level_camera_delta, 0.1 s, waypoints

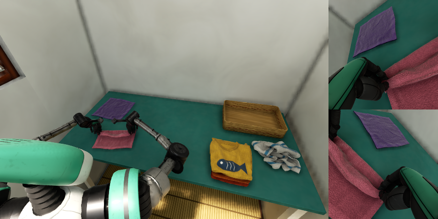R -258 801 765, -10 99 -11, -25 8 97, 0, tips 16 49 120, 21 60 126, 3 56 125, -12 50 122, -28 52 110. L -472 800 769, 1 100 -7, 2 -7 -100, 0, tips 18 -47 122, 21 -61 127, 3 -52 124, -13 -49 122, -27 -50 110. Base. Camera 1651, -2 62 78, 100 4 0

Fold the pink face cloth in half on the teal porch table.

R495509480501499500500t505528483i498474488m501489494r500501500 L496508487501505501500t503468480i498529487m502508495r500499500l500499500 B500500500
